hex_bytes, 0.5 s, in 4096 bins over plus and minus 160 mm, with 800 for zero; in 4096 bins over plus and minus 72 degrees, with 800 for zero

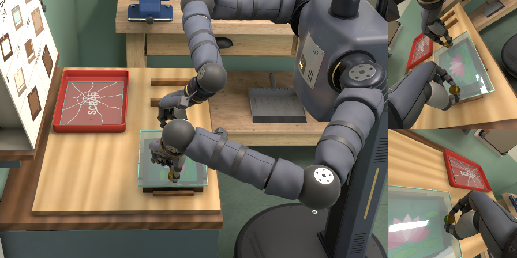R -25 1024 1381, 0 100 -1, -85 0 53, 9, tips 15 30 124, 15 63 125, 7 45 63, -10 42 57, -22 41 52. L -16 1025 1205, 0 100 0, 25 0 -97, 7, tips 15 -32 124, 16 -63 124, 7 -44 63, -10 -41 57, -22 -41 51. Base. Camera 1092, 2 59 81, 100 -3 0

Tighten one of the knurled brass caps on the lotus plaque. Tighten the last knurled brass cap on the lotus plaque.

7FE7FE8058067FF716DBE7F46DA8537DE90184F8007FF80E8107FD8028008008008058067FD8027FA713E347FB9088507E670E84D80080E80D812804802800800800800800800
